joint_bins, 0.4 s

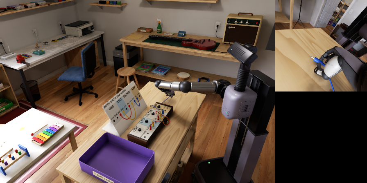R joints 97 2 -66 69 -144 90 -29, 366 -468 27, -14 -31 -94, -91 41 0, 2, tips 15 27 90, 16 46 91, 6 38 52, -8 35 47. Torso joints 701. Base. Camera 911 1057 1068, -14 -84 -52, -98 18 -4

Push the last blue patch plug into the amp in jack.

141 126 131 141 139 122 124 0 128 128 128 128 128 128 128 128 128 127 129 127 128 128 128 128
